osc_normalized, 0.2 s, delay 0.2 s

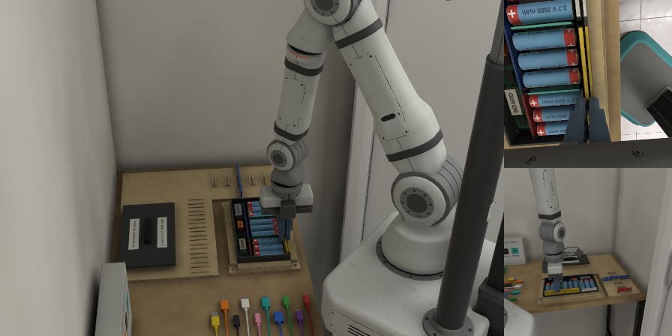R 364 29 41, 0 0 -100, -73 -69 0, 3. Base. Camera -361 1096 1102, 50 -65 -56, -79 -61 0

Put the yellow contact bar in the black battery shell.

[0.000, 0.000, 0.000, -0.001, 0.000, -0.015, 1.00, 0.000, 0.000, 0.000]
